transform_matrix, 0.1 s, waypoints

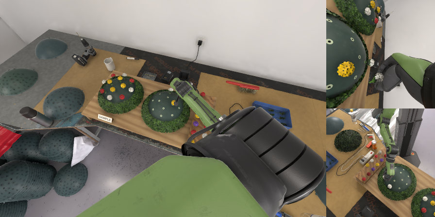R 496 -418 266, 7 -56 -83, 99 14 -1, 24, tips 15 27 125, 24 66 126, 6 66 125, -10 40 64. Head -33 60. Camera 106 -37 940, 42 -27 -87, -54 -84 0
matrix: -0.124 0.990 0.072 0.496 0.817 0.143 -0.559 -0.418 -0.563 -0.010 -0.826 0.266; gripper: 0.024; thumb: 0.015 0.027 0.125; index: 0.024 0.066 0.126; middle: 0.006 0.066 0.125; ring: -0.010 0.040 0.064
head: -0.574 1.046

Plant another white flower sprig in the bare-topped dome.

matrix: -0.186 0.981 0.052 0.512 0.814 0.183 -0.552 -0.391 -0.551 -0.060 -0.833 0.267; gripper: 0.021; thumb: 0.015 0.029 0.125; index: 0.023 0.065 0.125; middle: 0.006 0.065 0.125
head: -0.572 1.047
